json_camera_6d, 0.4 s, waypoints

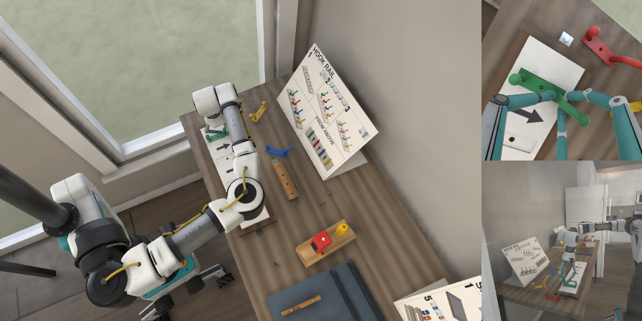R -65 -123 1308, 16 23 96, 90 -44 -4, 18, tips 0 -17 199, 12 8 199, -13 8 199. Base. Camera 1176, -9 -42 -90
{"arm": {"position": [-0.065, -0.123, 1.308], "rotation": [-0.408, -0.871, 0.275, 0.899, -0.435, -0.045], "gripper": 0.018, "thumb": [0.000, -0.017, 0.199], "index": [0.012, 0.008, 0.199], "middle": [-0.013, 0.008, 0.199]}, "base": [0.000, 0.000, 0.000]}

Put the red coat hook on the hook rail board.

{"arm": {"position": [-0.068, -0.126, 1.302], "rotation": [-0.408, -0.871, 0.275, 0.899, -0.435, -0.044], "gripper": 0.034, "thumb": [0.000, -0.024, 0.199], "index": [0.020, 0.012, 0.200], "middle": [-0.020, 0.012, 0.200]}, "base": [0.000, 0.000, 0.000]}
